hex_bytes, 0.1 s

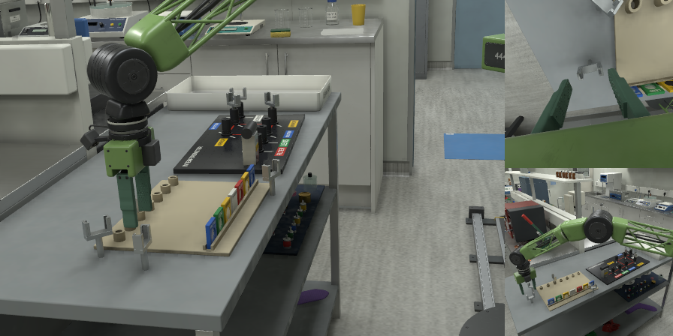R -215 446 1112, 0 100 0, 18 0 98, 62. Base. Camera 546, -2 32 95, 100 6 0

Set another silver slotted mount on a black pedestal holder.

803806838800800800677800800800
